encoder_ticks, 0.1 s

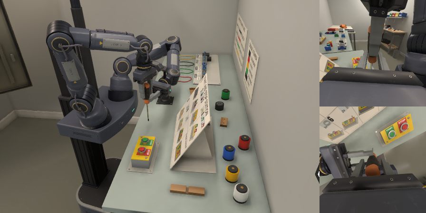R joints -14 9 17 106 -21 78 -128, 353 -121 246, -1 -1 -100, -26 -97 1, 47. L joints 30 64 63 112 26 32 71, 354 -113 216, -25 -97 -7, -97 25 2, 28. Torso joints 521. Base. Camera 757 -1015 769, -31 80 -52, 94 33 -4
1889,2149,2241,3254,1814,2931,597,47,2386,2778,2762,3328,2343,2409,2850,28,521,0,0,2048

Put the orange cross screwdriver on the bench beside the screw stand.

1889,2149,2241,3254,1815,2932,596,56,2386,2777,2762,3328,2343,2408,2850,0,521,0,0,2048
